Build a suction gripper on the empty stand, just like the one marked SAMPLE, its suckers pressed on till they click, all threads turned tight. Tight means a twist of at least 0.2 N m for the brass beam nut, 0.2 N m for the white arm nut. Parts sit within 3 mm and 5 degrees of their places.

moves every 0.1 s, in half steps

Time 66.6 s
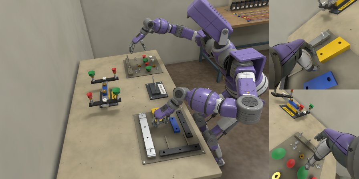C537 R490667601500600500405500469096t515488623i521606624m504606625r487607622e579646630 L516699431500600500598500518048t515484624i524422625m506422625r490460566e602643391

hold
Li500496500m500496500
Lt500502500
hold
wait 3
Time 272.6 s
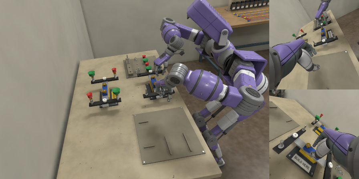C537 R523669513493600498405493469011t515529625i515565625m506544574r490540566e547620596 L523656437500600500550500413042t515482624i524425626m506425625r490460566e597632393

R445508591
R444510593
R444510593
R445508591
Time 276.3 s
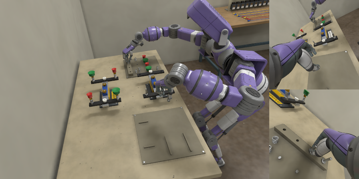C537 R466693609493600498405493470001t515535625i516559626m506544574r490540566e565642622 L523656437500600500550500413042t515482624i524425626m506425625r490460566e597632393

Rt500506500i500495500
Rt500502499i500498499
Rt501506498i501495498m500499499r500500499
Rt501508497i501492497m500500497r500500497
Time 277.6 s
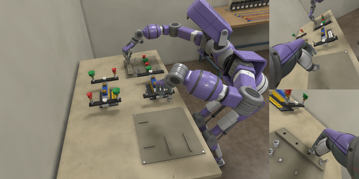C537 R467686607493600498405493470000t515537625i516557625m507544566r490541558e566639623 L523656437500600500550500413042t515482624i524425626m506425625r490460566e597633393

R530464419m500500498r500501499
R535474404
R537480399
R537480399e499486497
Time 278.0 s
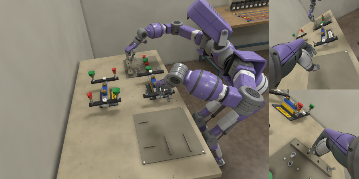C537 R474679588493600498405492470000t515537625i516557625m507544564r490542558e569636625 L523656437500600500550500413042t515482624i524425626m506425625r490460566e597633393

R538480397e490480491
R536478396
R537482399
R538480397
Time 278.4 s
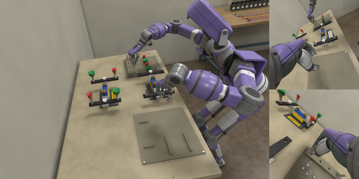C537 R482675565493600498405492470000t515537625i516557625m507544564r490542557e566633622 L523656437500600499550500413042t515482624i524425626m506425625r490460566e597632393

R537484400e469482471
R535488404e467478466
R525500428
R517510455
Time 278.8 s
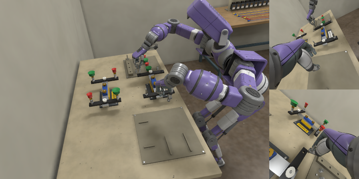C537 R489673545493600498405493470000t515537625i516557625m507544564r490542557e560629616 L523656437500600500550500413042t515482624i524425626m506425625r490460566e597632393

R509510480
hold
hold
R499500502499500502500
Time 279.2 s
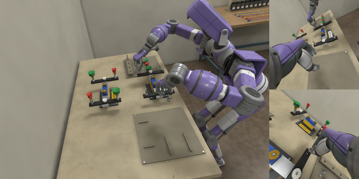C537 R490674543493600498405493470000t515537625i516557625m507544564r490542557e559630615 L523656438500600500550500413042t515482624i524425626m506425625r490460566e597632393

hold
hold
hold
R500502500
R500506500499500497500
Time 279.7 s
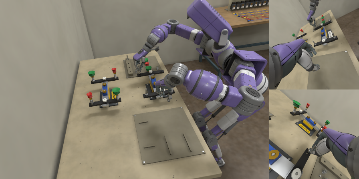C537 R490674543492600497405492470000t515537625i516557625m507544564r490542557e559630615 L523656437500600500550500413042t515482624i524425626m506425625r490460566e597632393

R500508500
R500508500
R500506500
R500506500
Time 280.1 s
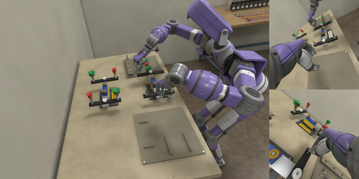C537 R490676543493600497405493470000t515537625i516557625m507544564r490542557e559631615 L523656437500600500550500413042t515482624i524425626m506425625r490460566e597632393

R500506500
R500506500
R500508500
R500510500
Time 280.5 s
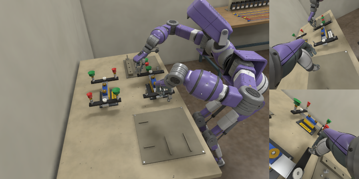C537 R490678543493600497405493470000t515537625i516557625m507544564r490542557e559631615 L523656437500600500550500413042t515482624i524425626m506425625r490460566e597632393

R500512500
R500512500
R500510500
R500508500
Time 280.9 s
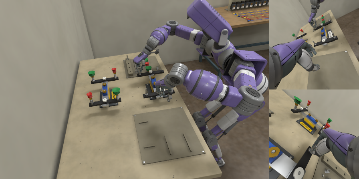C537 R490680543493600497405493470000t515537625i516557625m507544564r490542557e558632615 L523656437500600500550500413042t515482624i524425626m506425625r490460566e597632393

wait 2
Rt501506498i501494498r500501500
Rt500502499i500498499
Rt500499500i500501500r500499500
Rt500499500r500499500
Rt500498500i500502500
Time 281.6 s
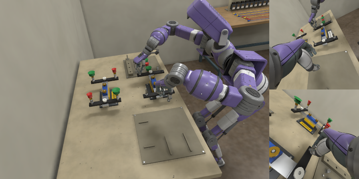C537 R490680543493600497405493470001t515535625i516558625m507544564r490541558e558633615 L523656437500600500550500413042t515482624i524425626m506425625r490460566e597632393

Rt500498500i500503500
Rt500495500i499505500m500500501r500500501
Rt500494500i499505500m500499505r500499504
Rm500499504r500499506
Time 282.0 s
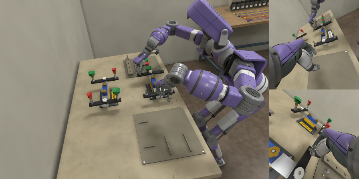C537 R490680543493600497405493470007t515531625i515563625m507544566r490541559e558633615 L523656437500600500550500413042t515482624i524425626m506425625r490460566e597632393

Rr500499506
Ri500501500m500499504r500500504
Rr500500503
hold
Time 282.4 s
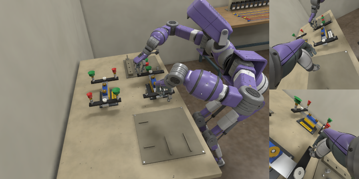C537 R490680543493600497405493470010t515529625i515565625m507542571r490540565e558633615 L523656437500600500550500413042t515482624i524425626m506425625r490460566e597632393

Rm499500502
hold
Rm500501502
hold
R500498500
R500480500m500501501
R500460500
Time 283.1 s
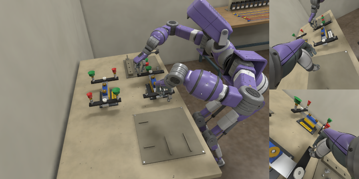C537 R490679543493600497405493470011t515528625i515565625m507543574r490540566e559632615 L523656437500600500550500413042t515482624i524425626m506425625r490460566e597632393

R500446500e504474499
R498442508e506472500
R487462540e517490514
R475488578e530510531
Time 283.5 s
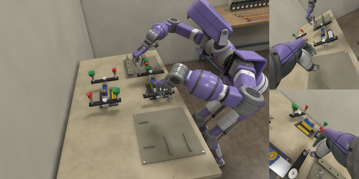C537 R489668546493600497405493470011t515528625i515565625m507544574r490540566e560628616 L523656437500600500550500413042t515482624i524425626m506425625r490460566e597632393

R467506601e538516538
R467512607
R468514605502500501500
R466516605
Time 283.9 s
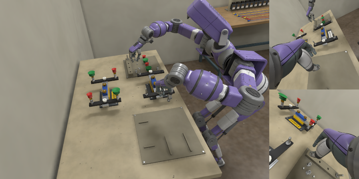C537 R482670569493600497405493470011t515528625i515565625m507544574r490540566e568632623 L523656437500600500550500413042t515482624i524425626m506425625r490460566e597632393

R466514605
R465514606
R467516609e507504504
R466514605
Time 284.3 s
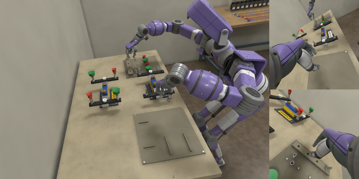C537 R475674592494600497405493470011t515528625i515565625m507544574r490540566e571635626 L523656438500600500550500413042t515482624i524425626m506425625r490460566e597632393

R466512603
R465516606
R466516603
R469516601
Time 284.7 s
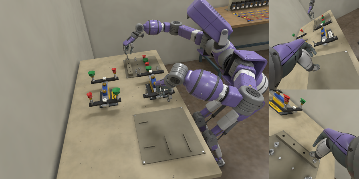C537 R468677615493600497405493470011t515528625i515565625m507544574r490540566e567637623 L523656438500600500550500413042t515482624i524425626m506425625r490460566e597632393

R476520579
R484524549
R492516525
R498506508
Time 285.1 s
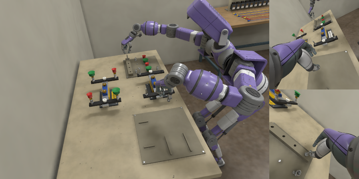C537 R464681627493600497405493470011t515528625i515565625m507544574r490540566e560639617 L523656437500600499550500413042t515482624i524425626m506425625r490460566e597632393

hold
hold
R498518499501500498500
R496536501
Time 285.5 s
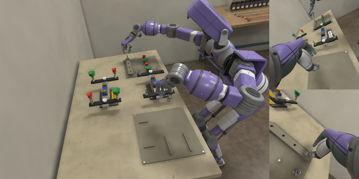C537 R464682627494600498405493470011t515528625i515565625m507544574r490540566e560639617 L523656437500600500550500413042t515482624i524425626m506425625r490460566e597632393

R496544499
R500542500502500501500
R502536501
R499526502
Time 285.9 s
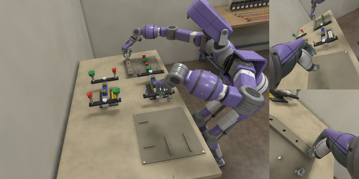C537 R464691627494600498405494470011t515528625i515565625m507544574r490540566e559643617 L523656438500600500550500413042t515482624i524425626m506425625r490460566e597632393

R498514499
hold
hold
Rt500504500i500497500
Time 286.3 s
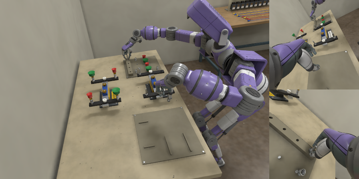C537 R464693627494600498405494469011t515528625i515565625m507544574r490540566e559644617 L523656437500600500550500413042t515482624i524425626m506425625r490460566e597632393

Rt500506500i500495500
Ri500495500
Rt500505500i500494500
Rt500505500i501494500
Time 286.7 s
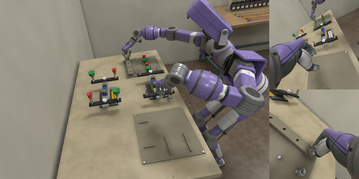C537 R464693627494600498405494469002t515535625i516559626m507544574r490540566e559644617 L523656437500600500550500413042t515482624i524425626m506425625r490460566e597632393

Rt500505500i501494500
Rt500501500i500496500
Rt501505498i501495498m500500499r500500499
Rt501508497i501492497m500500497r500500497
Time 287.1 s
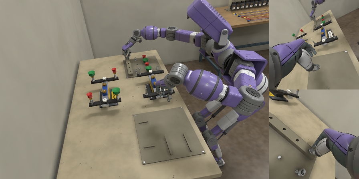C537 R464693627494600498405494469000t515535625i516557626m507544574r490540565e559644617 L523656437500600500550500413042t515482624i524425626m506425625r490460566e597632393

hold
Rt500510497i501491497m500500497r500500497
Rm500500497r500500497
Rm500500497
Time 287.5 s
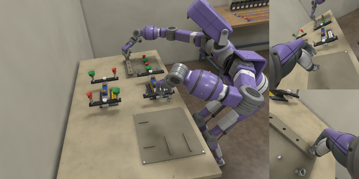C537 R464693627494600498405494469000t515536624i516556626m507544570r490540561e559644617 L523656437500600500550500413042t515482624i524425626m506425625r490460566e597632393

R500496500t501509498m500500497r500500497
R500478500e502484501
R503460497m500500497r500501498e506478506
R518454478500494500500e526476523
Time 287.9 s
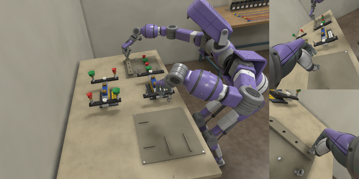C537 R464687626494600498405493469000t514536625i516556626m507544567r490541559e560642617 L523656437500600500550500413042t515482624i524425626m506425625r490460566e597632393

R535458457500486500500
R553470440498480499500t502509497m500501498r500501499
R564480426498476499500
R568486421500474500500
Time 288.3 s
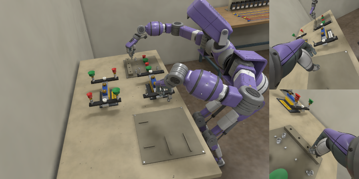C537 R476682612494600498411493455000t515537625i516556626m507545564r490542558e571639626 L523656438500600500550500413042t515482624i524425626m506425625r490460566e597632393

R568486419499472497500
R568486419499472497500
R569488417498474499500
R568488419498474499500
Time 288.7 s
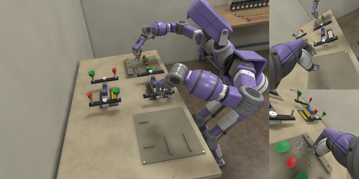C537 R491679595494600497421494439000t515537625i516556626m507545564r490542558e581640631 L523656437500600500550500413042t515482624i524425626m506425625r490460566e597632393

R568488419499472497500
R569486417499472497500
R568488419499474497500
R568488419499474497500e510492503 Le499500502
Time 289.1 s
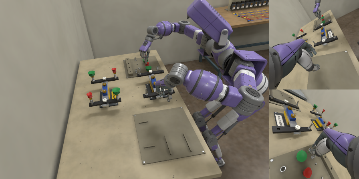C537 R505676577496600496435494424000t515537625i516556626m507545564r490542558e585640633 L523656437500600500550500413042t515482624i524425626m506425625r490460566e597632393

R568488419498474499500
R568486419500472500500
R568488421501474498500
R567488419499474497500
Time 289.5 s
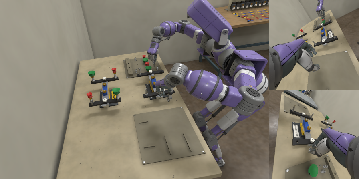C537 R520673560497600496451495413000t515537625i516556626m507545564r490542558e585638633 L523656438500600500550500413042t515482624i524425626m506425625r490460566e597632393

R563492424499476497500
R548502442498480499500
R531512464498488499500
R514510483
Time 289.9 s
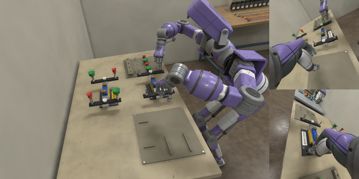C537 R529674549498600495462494408000t515537625i516556626m507545564r490542558e582638632 L523656437500600500550500413042t515482624i524425626m506425625r490460566e597632393

R504504495501498498500t501507498i501493498m500499501
R500500500500498500500t501506498i501494498m500499502r500500501
Rr500500502
Rm500500502
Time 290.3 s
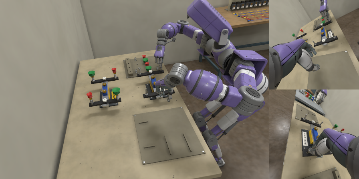C537 R529675548498600495462494407000t515536625i516557626m507544566r490542559e582638632 L523656438500600500550500413042t515482624i524425626m506425625r490460566e597632393

hold
R499502502
R501504503498502499500
R502506501
R500506500
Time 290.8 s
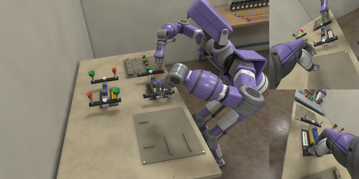C537 R530675549498600494462494408000t515536625i516557626m507544567r490542560e583639632 L523656438500600500550500413042t515482624i524425626m506425625r490460566e597632393

R500506500
R500506500
R500506500
R500506500
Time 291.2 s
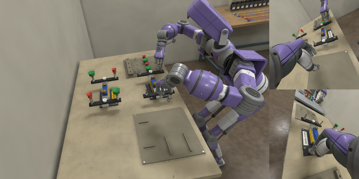C537 R529677549498600494462494408000t515536625i516557626m507544567r490542560e583639632 L523656437500600500550500413042t515482624i524425626m506425625r490460566e597632393

R500508500
R500510500
R500512500
R500512500
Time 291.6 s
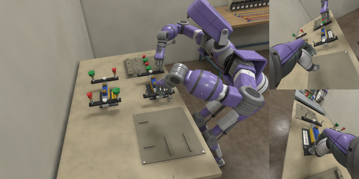C537 R529679549498600494462494408000t515536625i516557626m507544567r490542560e583639632 L523656437500600500550500413042t515482624i524425626m506425625r490460566e597632393

R500512500
R502508501
hold
R500500500
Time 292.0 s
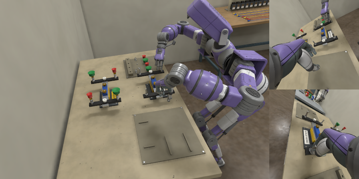C537 R530681549498600494462494408000t515536625i516557626m507544567r490542560e583640633 L523656437500600500550500413042t515482624i524425626m506425625r490460566e597632393

hold
hold
R500500500t501504499i501497499
Rt500501500i500499500
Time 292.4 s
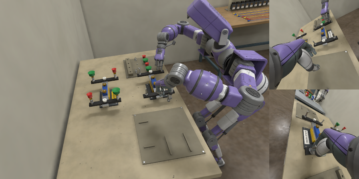C537 R530681549498600494462494408000t515536625i516557626m507544567r490542560e583640633 L523656437500600500550500413042t515482624i524425626m506425625r490460566e597632393

Rt500499500i500501500
Rt500498500i500501500
Rt500498500i500502500
Rt500497500i499503500
Rt500494500i499507500m500500502r500499502
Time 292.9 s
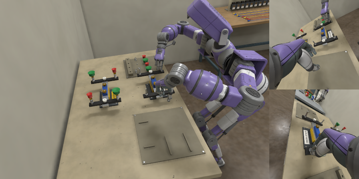C537 R530681549498600494462494408003t515533625i516559626m507544567r490542560e583640633 L523656437500600500550500413042t515482624i524425626m506425625r490460566e597632393

Rm500499504r500499504
Rt500497500m500499505r500499505
Ri500501500r500499504
Rm499500502
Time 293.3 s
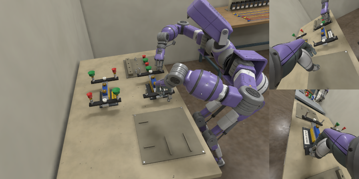C537 R530681549498600494462494408011t515529625i515565626m507543572r490541565e583640633 L523656437500600500550500413042t515482624i524425626m506425625r490460566e597632393

Rm499500502
Rr500500501
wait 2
R500480500
R500460500e498484499 Le499500502
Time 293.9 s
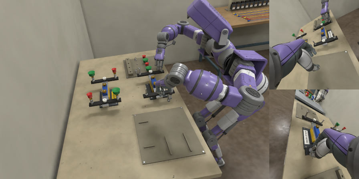C537 R529679549498600494462494408010t515529625i515565626m506543574r490540566e583640633 L523656437500600500550500413042t515482624i524425626m506425625r490460566e597632393

R500450500
R498450506t500499500i500501500
R496464532t500496500i500503500
R493486561
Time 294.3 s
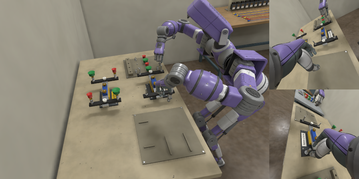C537 R529669551498600494462494408012t515528625i516566626m506543574r490540566e584637633 L523656437500600500550500413042t515482624i524425626m506425625r490460566e597632393

R491518579
R492544584
R492558582
R492562577502500501500
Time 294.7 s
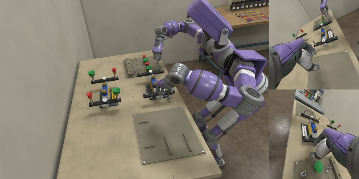C537 R527677569498600494462493408016t515525625i516568626m506543574r490540566e595640637 L523656438500600500550500413042t515482624i524425626m506425625r490460566e597632393

R492564575
R492560571503500499500e523512506
R494550551e514510502
R497538528e506506502
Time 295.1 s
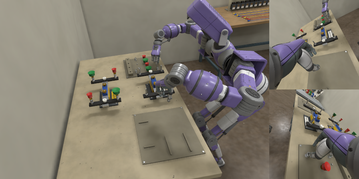C537 R526690584498600495462494408016t515525625i516568626m506543574r490540566e601642638 L523656438500600500550500413042t515482624i524425626m506425625r490460566e597633393

R499522510e502502501 Le501492498
Re500500500
hold
hold
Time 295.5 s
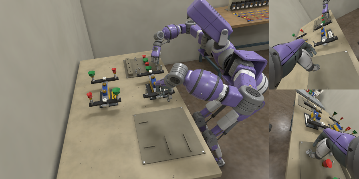C537 R526692585498600495462495408016t515525625i516568626m506543574r490540566e601643638 L523656437500600500550500413042t515482624i524425626m506425625r490460566e598632393

R501518498
R501534498502500501500
R501534498
R501526498
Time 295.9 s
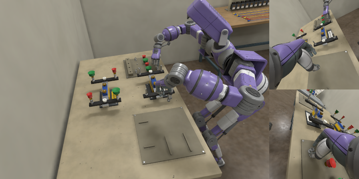C537 R526698585498600496462495408016t515525625i516568626m506543574r490540566e601643638 L523656437500600500550500413042t515482624i524425626m506425625r490460566e598632393

R500512500
hold
hold
Rt500505500i499495500
Rt500508500i500493500
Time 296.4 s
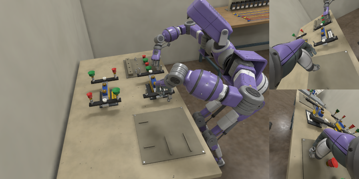C537 R526699585498600496462495408015t515525625i515567626m506543574r490540566e600643638 L523656437500600500550500413042t515482624i524425626m506425625r490460566e598632393

Ri500493500
Rt500506499i501492499
Ri501492499
Rt501505498i501494498
